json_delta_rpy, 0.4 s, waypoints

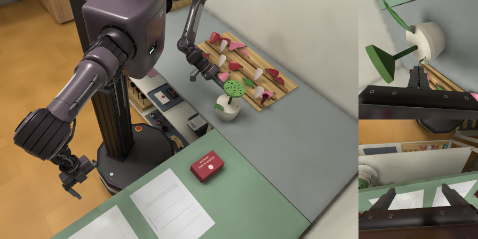R 68 -450 830, 42 0 -91, 42 89 19, 110. L 401 230 874, 85 -11 -52, -40 50 -77, 2. Base. Camera 453 -720 1822, -15 57 -81, 93 36 8

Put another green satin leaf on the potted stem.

{"right": {"position": {"x": 0.3, "y": -0.4, "z": -0.1}, "rotation": {"roll": 0.0, "pitch": -0.1, "yaw": -0.2}}, "left": {"position": {"x": 2.6, "y": -1.1, "z": -4.0}, "rotation": {"roll": -0.1, "pitch": 0.0, "yaw": 0.0}, "grip": 0.00}, "base": {"forward": 0.0, "left": 0.1, "turn_left": 0.0}}
